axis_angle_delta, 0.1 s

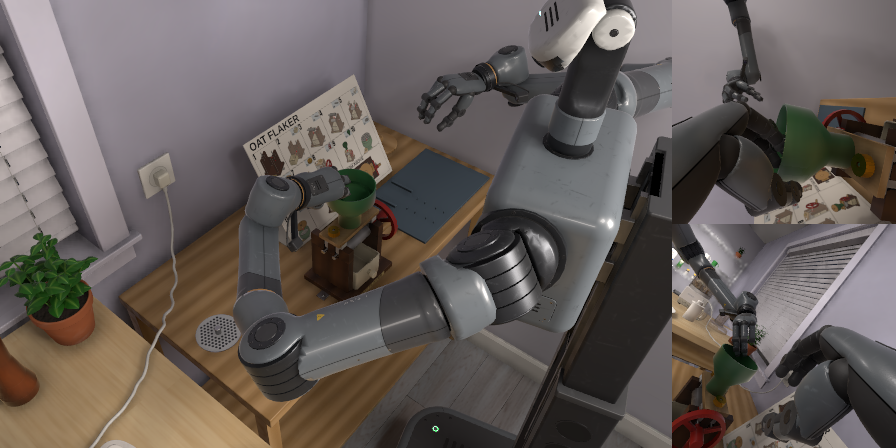R 334 -354 339, 40 50 -77, 48 60 64, 42, tips 17 17 124, 26 76 124, 6 76 125, -13 40 66. L 471 -84 275, 31 -59 -75, 67 69 -27, 26, tips 16 -26 124, 25 -68 125, 6 -68 125, -13 -40 67. Base. Camera 57 745 1090, 31 -65 -69, -90 -43 0

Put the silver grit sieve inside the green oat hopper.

right position: -0.1 0.0 0.0; gripper: 4.2; thumb: 0.0 0.0 0.0; index: 0.0 0.0 0.0; middle: 0.0 0.0 0.0; ring: 0.0 0.0 0.0
left position: -1.0 1.8 2.1; gripper: 2.6; thumb: 0.0 0.0 0.0; index: 0.0 0.0 0.0; middle: 0.0 0.0 0.0; ring: 0.0 0.0 0.0
base: 0.0 0.0 0.0
